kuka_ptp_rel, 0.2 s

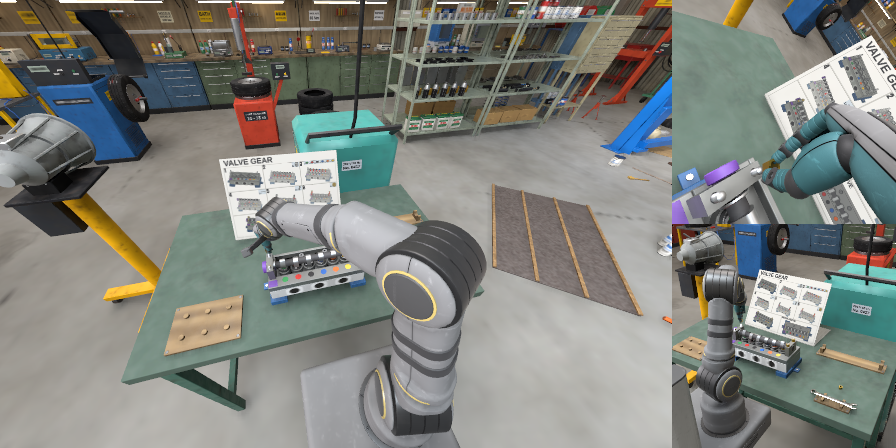R joints 11 8 43 110 -19 28 20, 463 228 160, 0 0 -100, 92 40 0, 2, tips 13 28 104, 13 48 106, 5 38 53. Torso joints 537. Base. Camera 19 139 652, 70 -18 -70, -24 -97 0

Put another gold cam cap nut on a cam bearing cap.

GRIP(0.0)
